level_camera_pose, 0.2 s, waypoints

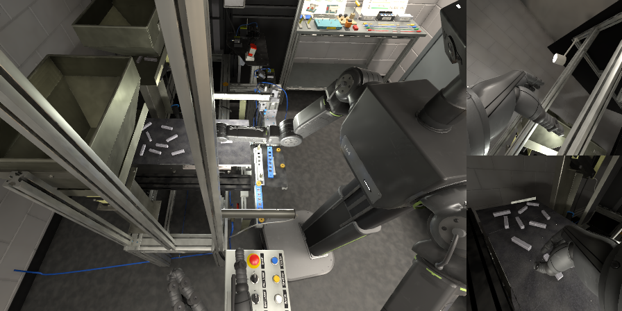R -173 842 611, -45 85 -29, -51 2 86, 11, tips 13 23 105, 13 56 106, 6 37 62, -8 34 55, -18 33 50. L -22 336 38, -31 -13 94, 84 43 34, 81, tips 13 10 103, 18 -89 104, 3 -89 105, -11 -90 102, -24 -88 86. Base. Camera 1793, 2 83 56, 100 -2 0
R457710403455585471449502586011t500500500i500500500m500500500r500500500l500500500 L494584259469487594584543534081t500500500i500500500m500500500r500500500l500500500 B500500500

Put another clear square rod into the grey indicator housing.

R446712405454586479460501592012i501500500r500501499 L494584259469487594584544534081
